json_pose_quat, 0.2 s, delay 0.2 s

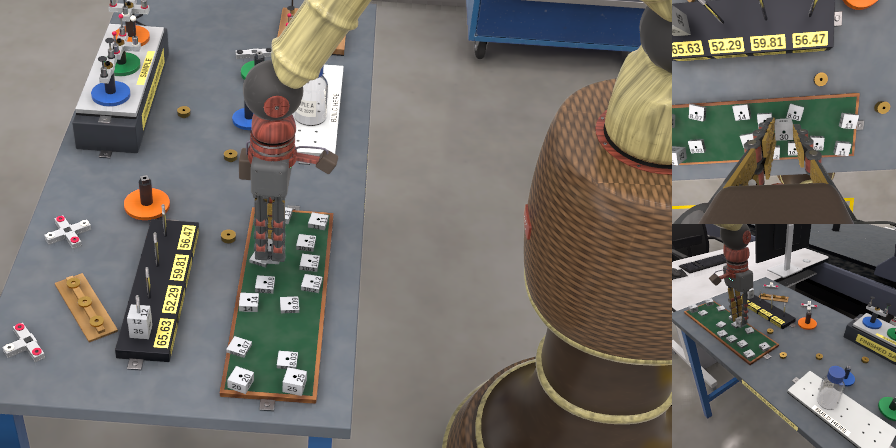R 611 118 73, 0 0 -100, -5 -100 0, 27. Camera 529 1379 1231, -1 -75 -66, -100 -3 4
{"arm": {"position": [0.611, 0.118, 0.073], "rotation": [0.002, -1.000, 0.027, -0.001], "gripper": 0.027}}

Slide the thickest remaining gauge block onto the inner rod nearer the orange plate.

{"arm": {"position": [0.706, 0.124, 0.116], "rotation": [0.000, -1.000, 0.021, 0.000], "gripper": 0.018}}
